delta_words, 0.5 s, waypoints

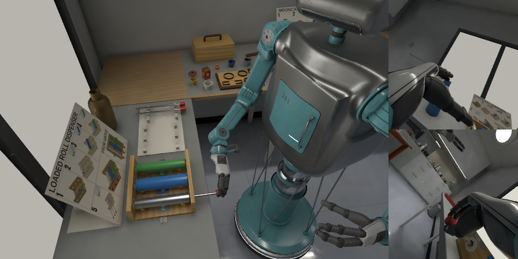R 69 833 493, -14 80 -58, 10 -58 -81, 18, tips 15 30 124, 22 62 126, 4 64 125. L 300 597 282, -86 7 50, 48 43 77, 96, tips 15 12 123, 21 -106 124, 4 -106 125. Base. Camera 1660, -3 71 70, 100 4 0

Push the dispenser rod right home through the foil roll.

R left 52 up 3 near 6 close 15t502516495i499490497m500495498 L right 0 B500500500
